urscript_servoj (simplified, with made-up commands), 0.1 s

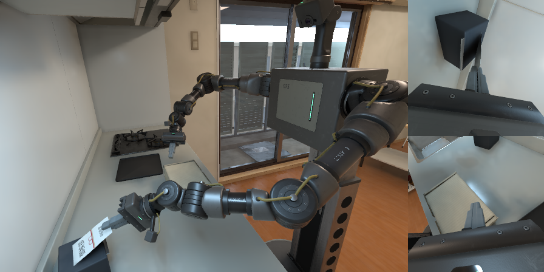R joints 94 56 -122 97 -14 18 -107, 592 -268 139, 33 69 -64, 90 -43 0, 0. L joints 56 11 -61 58 0 -33 -21, 835 98 123, 91 -17 -39, 41 12 90, 0. Torso joints 797. Base. Camera 697 616 557, -28 -90 -35, -95 31 -3
right: servoj([1.6462, 0.9704, -2.1367, 1.6893, -0.2415, 0.3109, -1.8633])
right: rq_move(255)
left: servoj([0.9721, 0.1969, -1.0707, 1.0042, -0.0043, -0.5845, -0.3737])
left: rq_move(255)
set_torso([0.797])
set_base([0.000, 0.000, 0.0000])

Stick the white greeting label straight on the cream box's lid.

right: servoj([1.6458, 0.9699, -2.1367, 1.6880, -0.2414, 0.3115, -1.8633])
right: rq_move(254)
left: servoj([0.9937, 0.2377, -0.9944, 1.1848, -0.1556, -0.7366, -0.3360])
left: rq_move(254)
set_base([0.000, 0.000, 0.0001])
